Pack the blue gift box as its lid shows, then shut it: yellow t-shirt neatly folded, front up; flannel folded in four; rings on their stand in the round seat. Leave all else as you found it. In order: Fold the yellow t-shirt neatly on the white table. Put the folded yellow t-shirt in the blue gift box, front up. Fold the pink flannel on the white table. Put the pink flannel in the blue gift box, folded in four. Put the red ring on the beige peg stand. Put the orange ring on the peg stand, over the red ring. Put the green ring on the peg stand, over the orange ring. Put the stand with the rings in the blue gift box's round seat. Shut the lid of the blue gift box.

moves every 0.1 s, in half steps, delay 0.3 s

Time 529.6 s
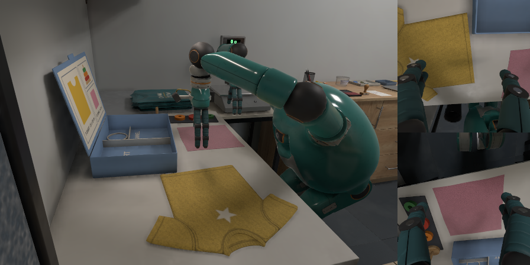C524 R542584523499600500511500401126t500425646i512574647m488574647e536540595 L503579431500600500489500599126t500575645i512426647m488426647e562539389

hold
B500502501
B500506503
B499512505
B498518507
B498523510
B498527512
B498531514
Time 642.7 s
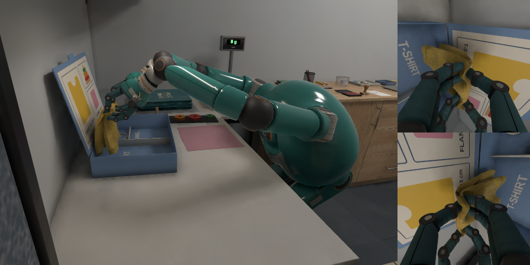C524 R428569464428564471563577511000t500492645i512508646m488508646e500554545 L431569443423564502436424489000t500510646i512493647m488493646e540554408

R497502499 L499502498499500503500
R495508498 L495506498
R492514498499498503500 L492512498
R490516499e497504504 L490516499499500503500
R488516499499500503500 L490518499500500504500
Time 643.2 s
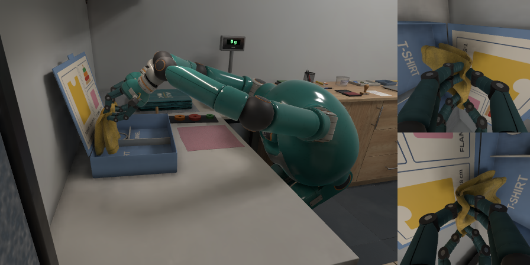C524 R427570464428564471563577511000t500492645i512508646m488508646e500554545 L431570442422563502437423489000t500510646i512493647m488493646e540554407

R492516498500500504500 L492518498500500504500
R495520498 L495516498
R497518499499500503500 L497518499499500503500
R500518500 L500518500
R500520500499500503500 L501520497
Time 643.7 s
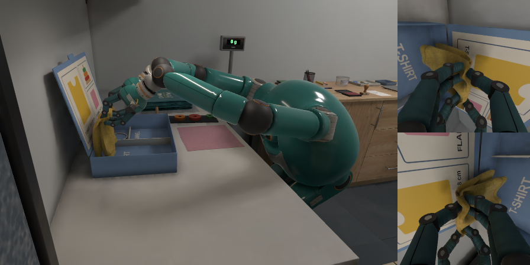C524 R425575464427561471561578511000t500492645i512508646m488508646e500556545 L429574442421561502439421489000t500510646i512493647m488493646e539557407

R501520502 L502520499501498502500
R503522501 L503522501
R501520502 L503520501499500503500
R503520501 L503518501
R503516501 L502516499
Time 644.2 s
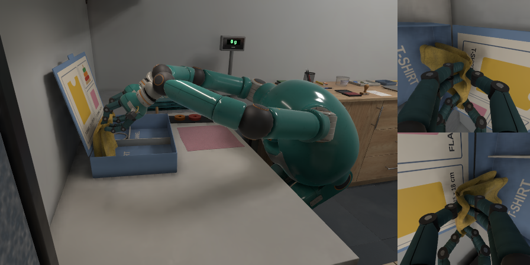C524 R425579464426560471560579511000t500492645i512508646m488508646e499559547 L429579442420560501440420489000t500510646i512493647m488493646e540559405

R503514501 L503514501
R507510501 L505512502501500497500
R510510501501500497500 L510510501502500495500
R513510502502500495500 L513508502502500495500
R515510503502500495500 L514508501500500496500
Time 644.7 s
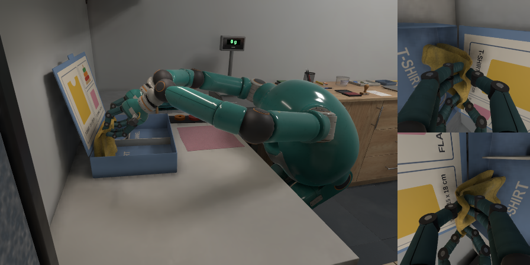C524 R426584464426560471560579511000t500492645i512508646m488508646e498562548 L430584442420560501440420489000t500510646i512493647m488493646e540561403

R518508504502500495500 L517508502500500496500
R518506504502500495500 L520508503502500495500
R521506505 L521506505
R522504504500500496500 L521504505501500497500e509490491
R520502503 L520502503500500496500
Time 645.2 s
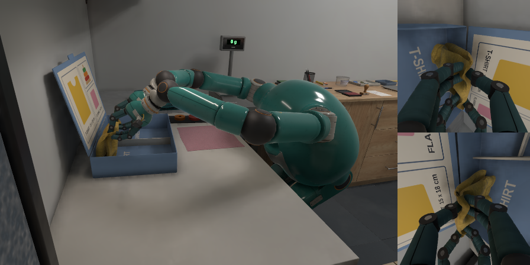C524 R430586464428564471563577512000t500492645i512508646m488508646e498562549 L434586442423563502437423489000t500510646i512493647m488493646e541561402

R515500503501498497500 L515500503
L508504502501500497500
hold
hold
L500498500
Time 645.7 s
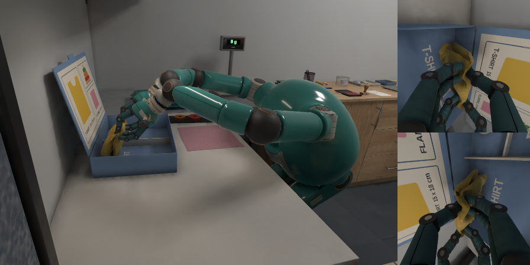C524 R434587465430566471566575512000t500492645i512508646m488508646e498561552 L439587444424565502435425489000t500510646i512493647m488493646e543560400

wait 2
R504500500501500497500 L503500501
R510500501 L507500501501500497500
R513498502500500496500 L513500502502500495500
R516498505502502495500 L518498504502498495500
R518498504502502492500 L518498504502498492500
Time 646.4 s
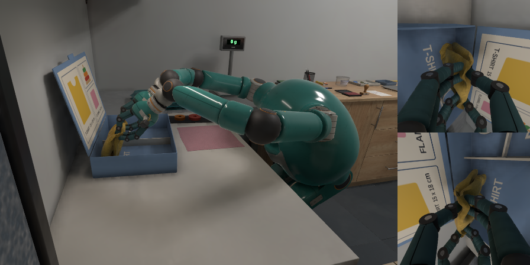C524 R435587465431567471566574512000t500492645i512508646m488508646e498561552 L439587444425566502434425489000t500510646i512493647m488493646e544560400

R520500503502500492500 L517498502502500492500
R518500504501500493500 L517500502501500493500
R518500504501500493500 L518500504501500493500
R518500504502500492500 L519500506502500492500
R518500504502500492500 L518500504502500492500
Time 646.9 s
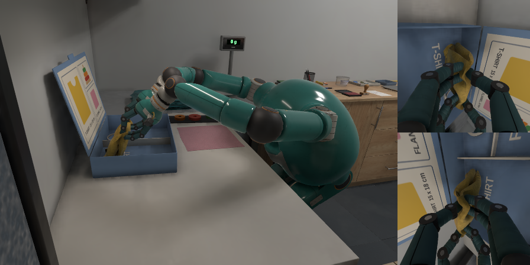C524 R440587466435571473571569513000t500492645i512508646m488508646e498560552 L444587444429571503430430487000t500510645i512493647m488493646e545558399

R520500503502500492500 L517500502502500492500
R518500504501500490500 L518500504501500490500
R517500502501500490500 L518502504501500490500
R517502502501500490500 L518504504501500490500
R517504502501500490500 L519504501503500489500
